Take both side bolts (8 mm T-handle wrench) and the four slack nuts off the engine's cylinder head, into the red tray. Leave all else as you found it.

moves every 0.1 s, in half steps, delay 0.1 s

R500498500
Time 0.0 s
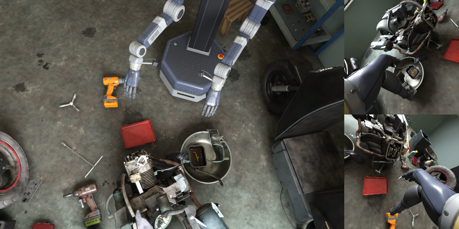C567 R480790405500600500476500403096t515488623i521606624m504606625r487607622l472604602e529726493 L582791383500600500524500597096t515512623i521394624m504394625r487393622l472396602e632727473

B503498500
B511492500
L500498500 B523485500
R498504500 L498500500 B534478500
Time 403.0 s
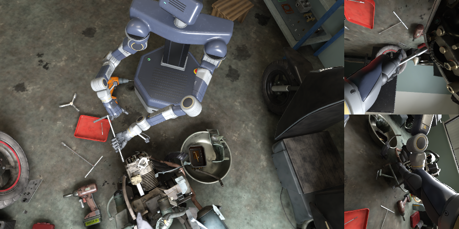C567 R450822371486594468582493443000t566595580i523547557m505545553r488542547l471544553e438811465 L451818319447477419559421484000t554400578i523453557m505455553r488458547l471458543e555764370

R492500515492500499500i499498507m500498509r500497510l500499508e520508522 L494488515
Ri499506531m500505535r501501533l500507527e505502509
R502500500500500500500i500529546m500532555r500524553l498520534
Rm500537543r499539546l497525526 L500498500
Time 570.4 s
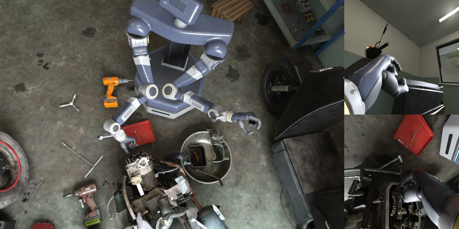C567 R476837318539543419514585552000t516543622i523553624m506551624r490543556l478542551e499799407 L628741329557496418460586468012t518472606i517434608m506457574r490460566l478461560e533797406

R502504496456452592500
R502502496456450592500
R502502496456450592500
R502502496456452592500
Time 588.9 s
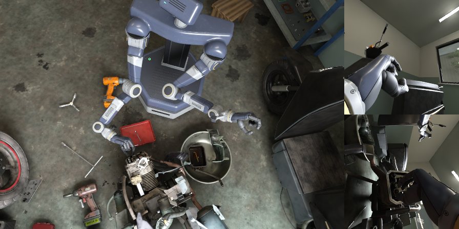C567 R475837321539543419583444510016t515531625i524562625m506562625r490540566l479539560e474808414 L628741329557496418460586468012t518472606i517434608m506457574r490460566l478461560e533797406

R497494512539546416500
R497494512539546416500e578532555
R497494512539546416500
R497494512539546416500
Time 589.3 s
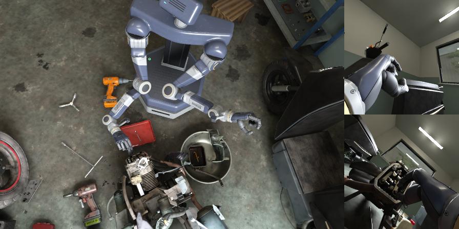C567 R474836323539543419529411466016t515531625i524562625m506562625r490540566l479539560e488815425 L628741329557496418460586468012t518472606i517434608m506457574r490460566l478461560e533797406

R497494512539544416500
R497494512537544418500
R499494510537542420500
R501494506534536431500
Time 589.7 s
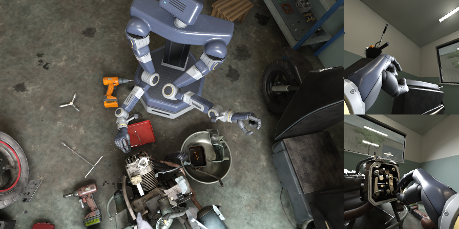C567 R473835326539543419460428443016t515531625i524562625m506562625r490540566l479539560e501820443 L628741329557496418460586468012t518472606i517434608m506457574r490460566l478461560e533797406

R500494504526528449500e508504539
R498494504516522464500
R500494502508512481500
hold
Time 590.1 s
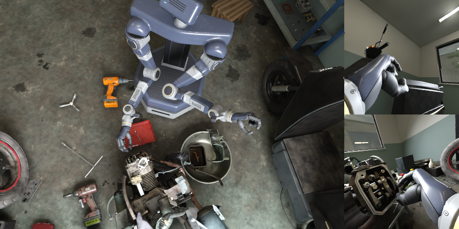C567 R472834326539543419429458444016t515531625i524562625m506562625r490540566l479539560e503822453 L628741329557496418460586468012t518472606i517434608m506457574r490460566l478461560e533797406

hold
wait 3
R500498500
R498496500
R494492497498502500500e494502497
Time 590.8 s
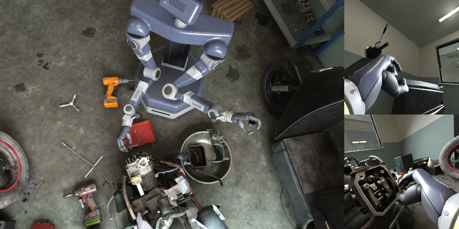C567 R472834326539543419428459444016t515531625i524562625m506562625r490540566l479539560e503821453 L628741329557496418460586468012t518472606i517434608m506457574r490460566l478461560e533797406

R492488495e490502497
R489486493500504502500e488502497
R487482493498504502500e487504494
R485480492498504500500e484504496
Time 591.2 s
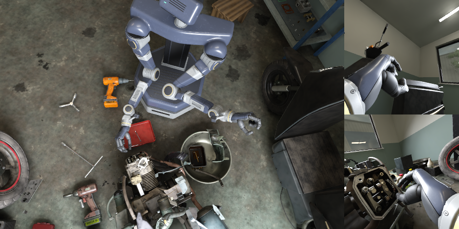C567 R471832325537543418427458445016t515531625i524562625m506562625r490540566l479539560e502822452 L628741329557496418460586468012t518472606i517434608m506457574r490460566l478461560e533797406

R483476492498506500500e480504496
R483474492496506502500e478504498
R483474494496506504500e476504499
R483472494494506503500e476504499
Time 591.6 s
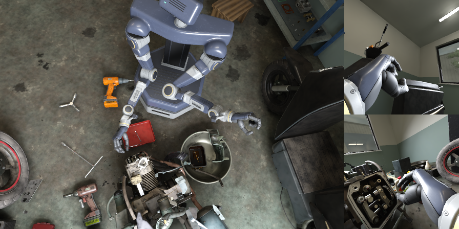C567 R467827323534542416426457449016t515531625i524562625m506562625r490540566l479539560e498823451 L628741329557496418460586468012t518472606i517434608m506457574r490460566l478461560e533797406

R485470494494508501500e474506501
R484474496494508501500
R486474498492506503500
R488476501492504503500e471504505
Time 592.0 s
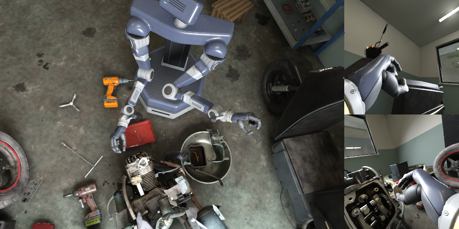C567 R463821322528539412424453455016t515531625i524562625m506562625r490540566l479539560e492824451 L628741329557496418460586468012t518472606i517434608m506457574r490460566l478461560e533797406

R490480501491506505500
R490484501491506507500
R492486497491502511500
R490492497493502513500e472500501
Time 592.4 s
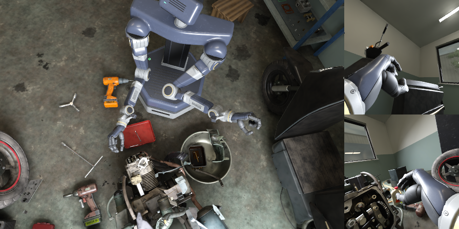C567 R460817321524534409424448461016t515531625i524562625m506562625r490540566l479539560e487824452 L628741329557496418460586468012t518472606i517434608m506457574r490460566l478461560e533797406

R494498499494500515500e484500500
R502498498492496515500
R502502498494496515500
R506506501494494515500
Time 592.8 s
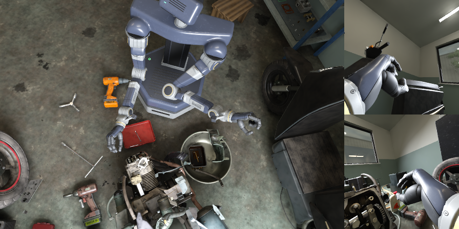C567 R459816321520532407431438464016t515531625i524562625m506562625r490540566l479539560e481825453 L628741329557496418460586468012t518472606i517434608m506457574r490460566l478461560e533797406

R512508501496490516500
R514514504498488516500
R520518504498486514500
R521524506501484512500
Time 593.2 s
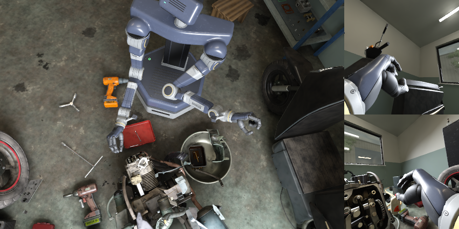C567 R461818321522532408441429461016t515531625i524562625m506562625r490540566l479539560e477824454 L628741329557496418460586468012t518472606i517434608m506457574r490460566l478461560e533797406

R523526509503484512500
R523528511503484510500
R523528511505486509500
R521530510505486507500
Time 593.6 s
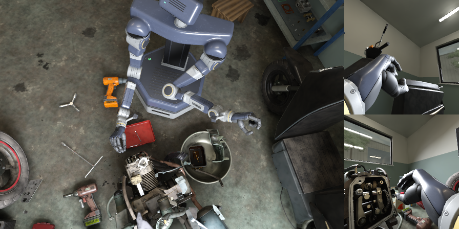C567 R466824323530535411453425454016t515531625i524562625m506562625r490540566l479539560e474824455 L628741329557496418460586468012t518472606i517434608m506457574r490460566l478461560e533797406

R521528510505486507500
R517524510506488505500e487498507
R513520509506492505500e487498507
R509516509504494502500
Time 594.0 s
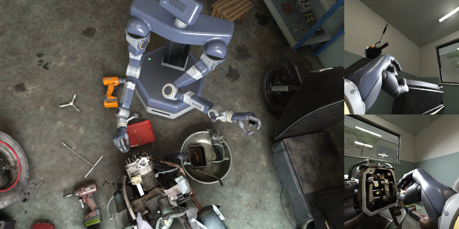C567 R471831325537540416461425447016t515531625i524562625m506562625r490540566l479539560e472824457 L628741329557496418460586468012t518472606i517434608m506457574r490460566l478461560e533797406

R509512507502494502500
R506506503
hold
hold
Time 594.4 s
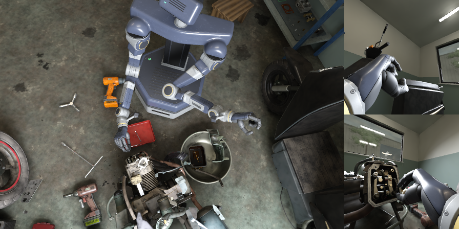C567 R472834326539543418464425444016t515531625i524562625m506562625r490540566l479539560e471824458 L628741329557496418460586468012t518472606i517434608m506457574r490460566l478461560e533797406

hold
hold
R503506490502500500500
R508512479
R511512475
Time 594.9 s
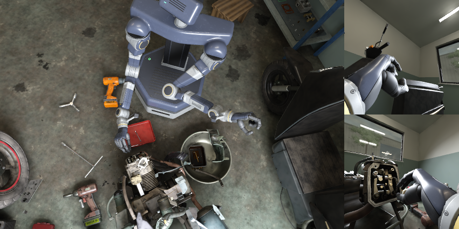C567 R473835325539543419464426443016t515531625i524562625m506562625r490540566l479539560e471824457 L628741329557496418460586468012t518472606i517434608m506457574r490460566l478461560e533797406

R510510479
R508508483
R508506485
R507504489
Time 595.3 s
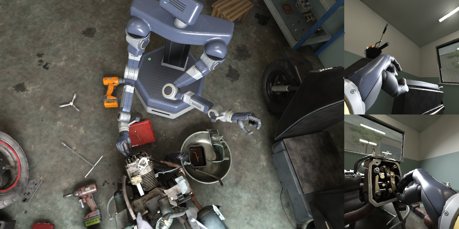C567 R475837320539543419465426443016t515531625i524562625m506562625r490540566l479539560e469823452 L628741329557496418460586468012t518472606i517434608m506457574r490460566l478461560e533797406

R505504492
R502502496
R502500496
R500500498
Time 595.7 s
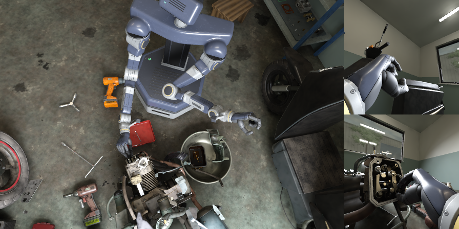C567 R476838318539543419464426443016t515531625i524562625m506562625r490540566l479539560e469823449 L628741329557496418460586468012t518472606i517434608m506457574r490460566l478461560e533797406

hold
hold
Rt500505500i500497500m500496500
Rt500506500i500496500m500495500
Rt500506500i500496500m500495500
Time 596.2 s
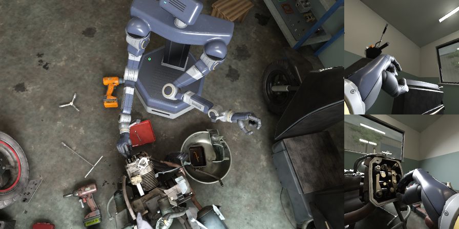C567 R476839318539543419464426443014t515533625i524561625m506561625r490540566l479539560e469823449 L628741329557496418460586468012t518472606i517434608m506457574r490460566l478461560e533797406

Ri500495500m500495500
Rt500502499i500499500m500499500
Rt501509497i499498499m500497498l500500499
Rt502515495i499495498m500495497r500500497l500500498
Rt502519493i498492497m500492496l501500497
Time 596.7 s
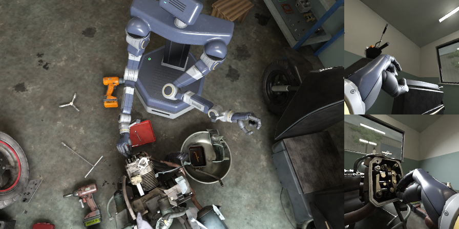C567 R476839318539543419465426443006t515536625i524558626m506557626r490540566l479539559e469823449 L628741329557496418460586468012t518472606i517434608m506457574r490460566l478461560e533797406

Rm499494497r500500497
Ri498490496r500500497l501501497
Rm500499500
Rr500500497l500500498
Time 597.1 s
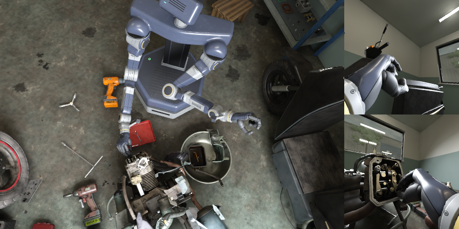C567 R476839318539544419464426443001t515539624i524558625m505552623r491540562l480539556e469823449 L628741329557496418460586468012t518472606i517434608m506457574r490460566l478461560e533797406

Rr500500497l500500498
R500496498495496506500
R500496498482482534500
R500496498469466565500i498490496m500501501r499501498l500501498
